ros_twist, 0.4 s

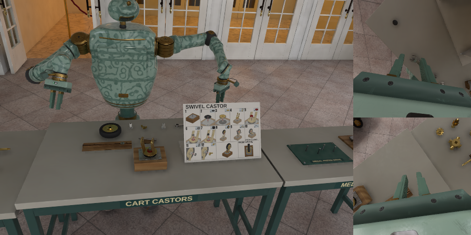R 501 -265 284, 45 -15 -88, -27 -96 2, 23. L 175 581 173, 0 1 -100, 74 -67 0, 38. Base. Camera 1626 210 902, -86 7 -50, 5 100 6

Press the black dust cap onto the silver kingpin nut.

right_twist: {linear: {x: 0.000, y: 0.000, z: 0.000}, angular: {x: 0.00, y: 0.00, z: 0.00}}
right_gripper: {position: 0.023}
left_twist: {linear: {x: -0.004, y: 0.046, z: -0.032}, angular: {x: -0.06, y: -0.03, z: -0.03}}
left_gripper: {position: 0.038}
cmd_vel: {linear: {x: 0.000, y: 0.000}, angular: {z: 0.000}}
